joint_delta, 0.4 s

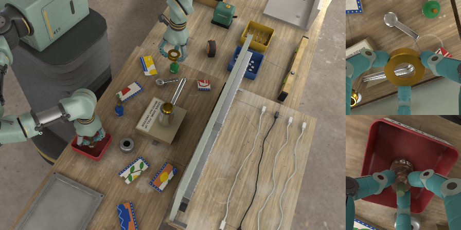R joints 86 53 -91 119 -128 105 123, 426 -248 58, 0 0 -100, 0 100 0, 17, tips 0 -19 146, 13 7 146, -13 8 145. L joints 108 35 -95 99 -113 113 129, 499 171 207, 0 0 -100, -23 97 0, 43, tips 0 31 146, 25 -13 145, -26 -14 145. Torso joints 308. Base. Camera 922 -616 1201, -23 47 -85, 82 56 9

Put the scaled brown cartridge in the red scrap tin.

R491500498498495493502488t500499500i501500500m499500500 L500500500499500500500485t500473489i473518484m527520484
